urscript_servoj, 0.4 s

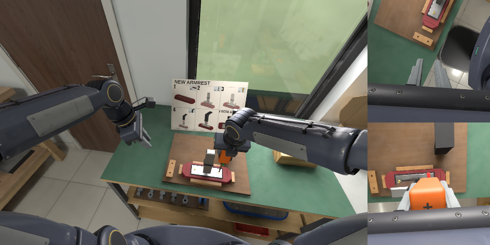R joints -26 12 -3 117 -34 49 46, 407 -134 209, 27 -2 -96, -7 -100 0, 42. L joints 32 3 46 108 -6 66 -61, 378 155 282, 8 -30 -95, -97 -25 -1, 21. Torso joints 502. Base. Camera 52 6 718, 70 4 -71, 6 -100 0
servoj([-0.4602, 0.2035, -0.0517, 2.0455, -0.5858, 0.8603, 0.8109]) # right
rq_move(158) # right
servoj([0.5660, 0.0468, 0.8031, 1.8799, -0.1048, 1.1590, -1.0565]) # left
rq_move(207) # left
set_torso([0.502])
set_base([0.000, 0.000, 0.0000])

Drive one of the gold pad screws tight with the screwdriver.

servoj([-0.4552, 0.2098, -0.0562, 2.0553, -0.5896, 0.8417, 0.8130]) # right
rq_move(181) # right
servoj([0.5654, 0.0474, 0.8034, 1.8780, -0.1053, 1.1608, -1.0555]) # left
set_base([0.000, 0.000, -0.0002])
